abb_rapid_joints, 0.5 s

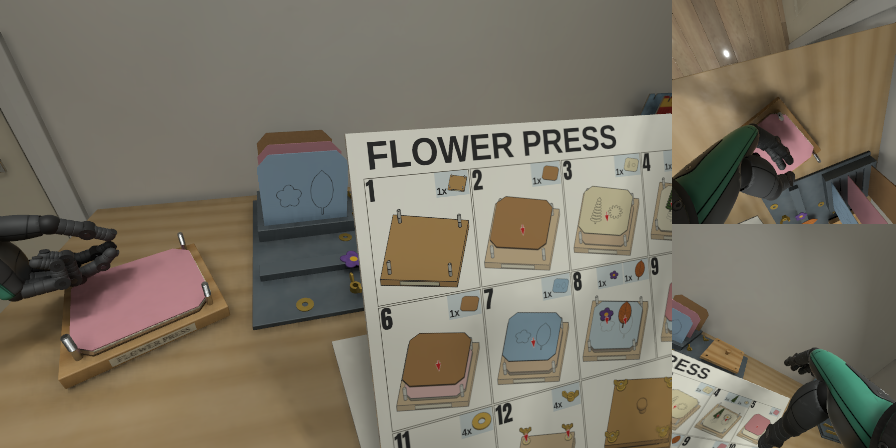R joints 136 84 -56 118 -93 91 -147, 450 -342 337, 42 0 -91, 91 0 42, 96, tips 15 -12 123, 21 106 124, 4 106 125, -13 107 122, -28 104 102. L joints 126 88 -95 113 109 -65 149, 561 288 96, 60 -76 -25, 8 -26 96, 7, tips 15 -36 124, 23 -58 125, 7 -58 125, -10 -40 66, -22 -39 59. Torso joints 111. Base. Head -1 13. Camera 238 -2 319, 85 -1 -52, -1 -100 0
T_ROB_R: MoveAbsJ [136.5,83.8,-56.4,117.8,-93.5,91.5,-147.0], vmax, fine, tool0;
T_ROB_R: g_MoveTo 96.0;
T_ROB_R: Set_thumb [14.9,-12.0,123.1];
T_ROB_R: Set_index [21.1,105.6,124.2];
T_ROB_R: Set_middle [4.0,106.3,125.3];
T_ROB_R: Set_ring [-12.5,106.7,121.6];
T_ROB_R: Set_little [-28.1,104.4,102.2];
T_ROB_L: MoveAbsJ [126.3,88.1,-95.4,113.1,109.4,-65.2,148.8], vmax, fine, tool0;
T_ROB_L: g_MoveTo 7.2;
T_ROB_L: Set_thumb [15.1,-35.9,124.2];
T_ROB_L: Set_index [23.2,-58.0,125.1];
T_ROB_L: Set_middle [6.7,-58.3,125.2];
T_ROB_L: Set_ring [-9.6,-40.2,65.5];
T_ROB_L: Set_little [-21.6,-39.0,59.2];
Set_torso [110.6];
Set_base [0.0,0.0,0.0];
Set_head [-0.8,12.9];

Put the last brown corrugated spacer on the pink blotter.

T_ROB_L: MoveAbsJ [125.0,85.9,-95.5,112.7,105.1,-59.9,146.7], vmax, fine, tool0;
T_ROB_L: g_MoveTo 10.2;
T_ROB_L: Set_thumb [15.1,-33.9,124.2];
T_ROB_L: Set_index [24.2,-59.0,125.1];
T_ROB_L: Set_middle [6.7,-59.3,125.2];
T_ROB_L: Set_ring [-9.6,-40.2,65.7];
T_ROB_L: Set_little [-21.2,-39.1,58.6];
Set_base [-0.1,0.0,0.0];
